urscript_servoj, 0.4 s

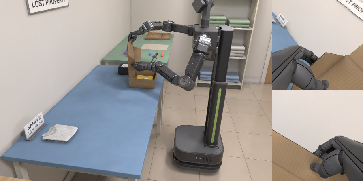R joints 94 28 -84 95 46 -62 77, 642 -11 353, 32 28 -90, 94 3 34, 0, tips 14 32 103, 22 43 104, 5 42 104, -8 35 48, -18 34 44. L joints 16 36 -38 115 141 47 -17, 578 151 223, 79 -61 0, -61 -79 0, 35, tips 13 -16 105, 19 -64 105, 5 -64 105, -8 -34 56, -18 -33 50. Torso joints 755. Base. Camera 227 1909 821, 17 -89 -42, -98 -19 -1
servoj([1.6359, 0.4913, -1.4582, 1.6506, 0.7949, -1.0829, 1.3520]) # right
rq_move(255) # right
set_thumb([0.014, 0.032, 0.103]) # right
set_index([0.022, 0.043, 0.104]) # right
set_middle([0.005, 0.042, 0.104]) # right
set_ring([-0.008, 0.035, 0.048]) # right
set_little([-0.018, 0.034, 0.044]) # right
servoj([0.2808, 0.6309, -0.6690, 2.0156, 2.4578, 0.8218, -0.2940]) # left
rq_move(144) # left
set_thumb([0.013, -0.016, 0.105]) # left
set_index([0.019, -0.064, 0.105]) # left
set_middle([0.005, -0.064, 0.105]) # left
set_ring([-0.008, -0.034, 0.056]) # left
set_little([-0.018, -0.033, 0.050]) # left
set_torso([0.755])
set_base([0.000, 0.000, 0.0000])

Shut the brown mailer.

servoj([1.6159, 0.5110, -1.4622, 1.7053, 0.6961, -1.0753, 1.4089]) # right
set_thumb([0.016, 0.059, 0.089]) # right
set_index([0.016, 0.029, 0.097]) # right
set_middle([0.004, 0.031, 0.096]) # right
set_ring([-0.008, 0.036, 0.047]) # right
set_little([-0.018, 0.035, 0.042]) # right
set_thumb([0.012, -0.015, 0.105]) # left
set_index([0.019, -0.063, 0.105]) # left
set_middle([0.005, -0.063, 0.105]) # left
set_ring([-0.008, -0.034, 0.055]) # left
set_little([-0.017, -0.033, 0.050]) # left
set_base([0.000, 0.000, 0.0001])
